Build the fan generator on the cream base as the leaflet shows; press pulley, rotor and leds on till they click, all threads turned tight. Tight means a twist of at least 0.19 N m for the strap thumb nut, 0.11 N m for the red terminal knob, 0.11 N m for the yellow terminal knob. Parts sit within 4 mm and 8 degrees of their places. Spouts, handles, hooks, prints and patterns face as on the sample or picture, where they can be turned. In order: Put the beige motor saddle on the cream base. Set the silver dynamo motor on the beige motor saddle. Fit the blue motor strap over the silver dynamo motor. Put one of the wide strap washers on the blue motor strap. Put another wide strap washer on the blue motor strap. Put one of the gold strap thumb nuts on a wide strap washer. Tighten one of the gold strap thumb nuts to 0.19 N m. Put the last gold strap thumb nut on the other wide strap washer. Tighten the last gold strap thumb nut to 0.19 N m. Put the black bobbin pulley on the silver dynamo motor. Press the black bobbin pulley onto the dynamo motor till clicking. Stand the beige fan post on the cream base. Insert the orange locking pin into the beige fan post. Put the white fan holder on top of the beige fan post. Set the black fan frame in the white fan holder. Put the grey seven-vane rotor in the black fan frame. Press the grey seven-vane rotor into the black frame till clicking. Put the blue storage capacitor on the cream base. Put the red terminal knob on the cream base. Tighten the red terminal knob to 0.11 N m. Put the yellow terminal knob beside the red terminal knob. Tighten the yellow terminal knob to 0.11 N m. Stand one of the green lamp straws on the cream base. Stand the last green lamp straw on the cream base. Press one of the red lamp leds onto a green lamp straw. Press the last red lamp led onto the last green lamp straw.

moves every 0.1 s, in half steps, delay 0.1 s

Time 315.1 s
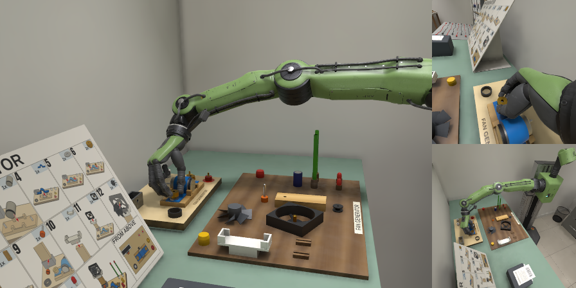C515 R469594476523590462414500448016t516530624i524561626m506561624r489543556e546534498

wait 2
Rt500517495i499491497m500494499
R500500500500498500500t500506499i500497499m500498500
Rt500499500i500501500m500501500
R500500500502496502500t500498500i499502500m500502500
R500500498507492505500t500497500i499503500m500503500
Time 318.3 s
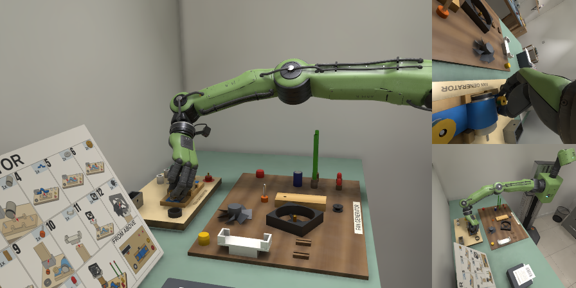C515 R469594475460591485536500407020t515529625i524565626m506563626r490540566e545532495

R495498495506542471500t502518495i499489497m500493497r500500497
R494498497505552466500t502515496i499492497m500495497
R492496497503558466500t503516495i498491497m500495498r500500497
R494498497499560465500t504516495r500500497
R494498499495562467500i498490497
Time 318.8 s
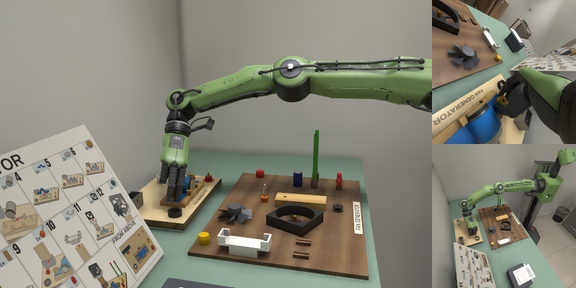C515 R469594475487599501489500401016t513531624i524563625m506561624r490540562e544530492

R494498499493562467500t505518495i498489497m500494498r500500497
R494498501488562468500t505520493i498488496m500493497
R496498501484562469500t506522492i497487495m499492497r500501497
R495500503480562469500
R497500504476558470500m500493498r500501498
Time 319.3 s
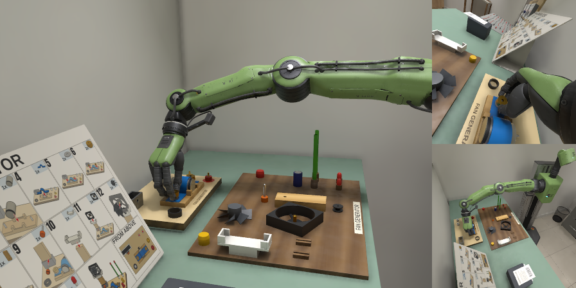C515 R469594476512599491442500418015t513531624i524562625m506560624r490541558e544531493

R497500504473552474500m500494498r500501498
R497500504475544478500
R499500504478532483500
R500500502482524487500
hold
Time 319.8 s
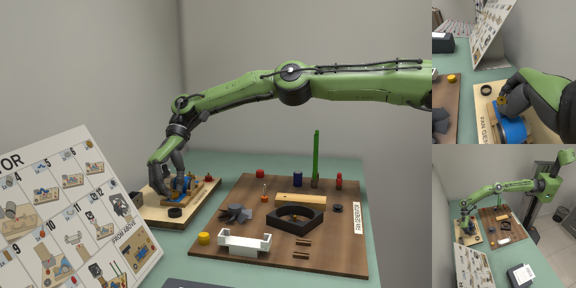C515 R469594476523591464415500447015t514531624i523563625m506559623r490542556e546534498

R500500498496504497500m500496499r499501500
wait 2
Rt504518494i499490497m500497499
R500498500t501506498i500497499m500499499
Rt500499500i500501500m500501500
R500500498502496502500t500498500i499502500m500502500
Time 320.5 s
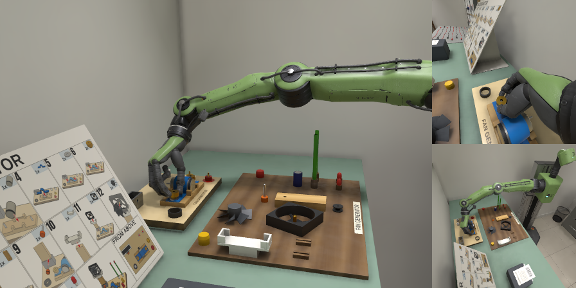C515 R468594476523589461413501450016t514530624i524563625m506560623r489543556e546535498

R503498496505490505500t500497500i499503500m500503501
R503498494511484508500t500497500i500504500m500505500
R501498494516476512500t501494500i501505500m500508501r501498504
R501498494522468517500t501496500r501497506
R503498494525456524500r501498507
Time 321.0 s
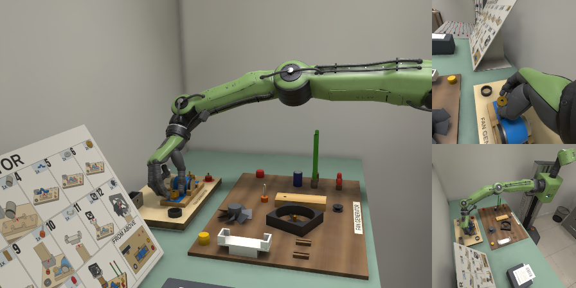C515 R469594476521594472421500439028t514524624i523569625m506567624r490542558e545532496

R505496493526446528500i500501500m501502501r500499506
R505498493524438532500r500500504
R505498495520434533500r500500503
R508500497516434532500
R508500499511434534500
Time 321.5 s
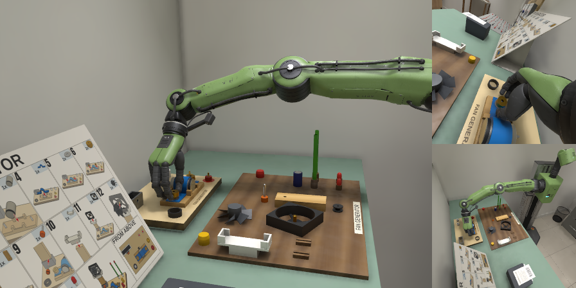C515 R469594475502600499461499408032t514523624i524570625m507570625r490540566e544530492

R508500499507436533500
R508500501503438535500
R506500501499440534500
R508500503495444534500
R506502503494454531500
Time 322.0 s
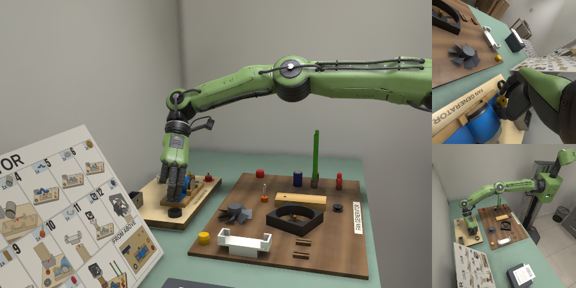C515 R469594475472596495516500401032t514523624i524570625m507570625r490540566e544531494

R503502505492464527500
R504502503493474519500
R504500503494482515500t501504500i500496500m500496500
R502500500497490508500t501505500i500495500m500495500
Ri500495500m500495500
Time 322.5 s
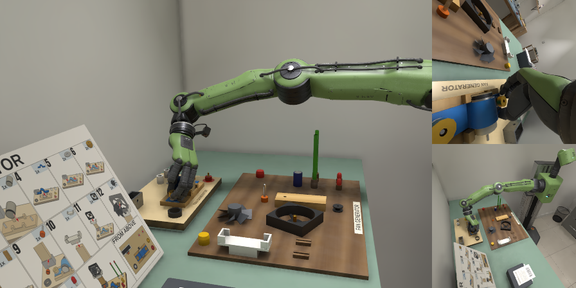C515 R469594475457588480541500409028t515525624i524568626m507568625r490540566e545533497

Rt500504500i500495500m500495500
R500500500500502498500t500503500i500495500m500495500
R500498500503508494500t500504500i500494500m500495500
R498498498506514489500t500501500i500498500m500499500
R496498497506522483500t501509498i499494498m499496498r500500499
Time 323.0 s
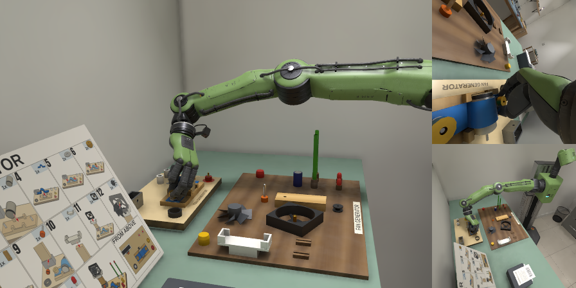C515 R470594475459589483539500408019t515529625i524563626m507563626r490540566e545532496

R496498497507530477500t502518494i498490496m499492496r500500497
R494498497506542471500t503524491i498488495m499489495
R494498497505550466500r500500497
R494496497503558466500t503523492i498486496m500489496r500500497e496494487
R494496497501562466500
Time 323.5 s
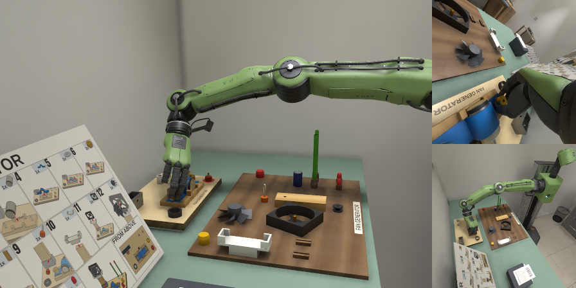C515 R469594475478598498505499400016t515531624i524563625m506561625r490540563e544531492

R494498499497562467500i497486495r500500497
R496498501490562468500r500500497
R495498503486564468500t503521493i498488496m499491497
R495500503484562468500t503523492i498487495m499490496r500501498
R497500506480560469500t502516495i499490497m500494498r500501498
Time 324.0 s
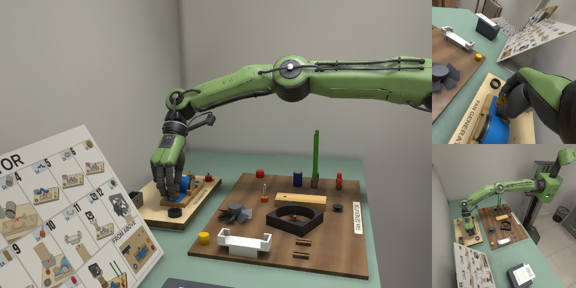C515 R469594475510599494447500416015t515531624i524562626m506560624r490541558e544530493

R497500506476558470500
R497502506474552472500t503517495m500494498r499501499
R499502506475542478500t503520493i498488495m499492497e507516521
R499502506478532483500t503517495i498490497m499494498r500501499
R501500504484524488500t503519494i497489496m500493498r500501499
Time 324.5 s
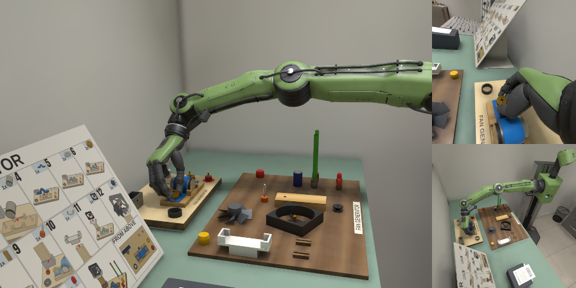C515 R468594476522592468418500443015t514530624i525562626m506560624r490542556e546534497

R502500502489514492500m500494498
hold
Rt504520494i498488496
Rt504520493
Rt503515496i499491497m500495499
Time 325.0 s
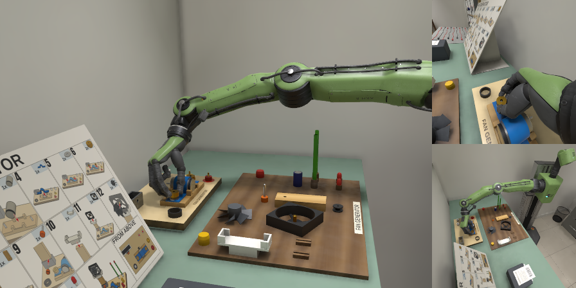C515 R468594476523589461413500450015t515530624i524562626m506560624r490543555e546535499

Rt501505499i499497499m500498500
R502500498t500499500i500501500m500501500
R502500498500498500500t500498500i500502500m500502500
R502500498502496500500t500497500i500503500m500504500
R501500496505492505500t500496500i500504500m500504500
R501498496511486508500t500495500i500507500m500508501r500498504
R501496496516478512500i500505500r500499505
